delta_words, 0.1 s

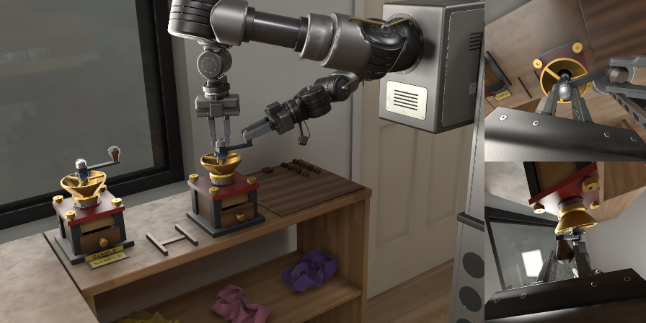R -9 442 1416, -92 34 -18, 20 0 -98, 30. L -81 442 1368, 0 100 1, 100 0 -5, 24. Base. Camera 674, -2 35 94, 100 5 0

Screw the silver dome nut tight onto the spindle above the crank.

R right 0 tipaway 0 close 1 L away 1 cw 28 close 24 B500500500
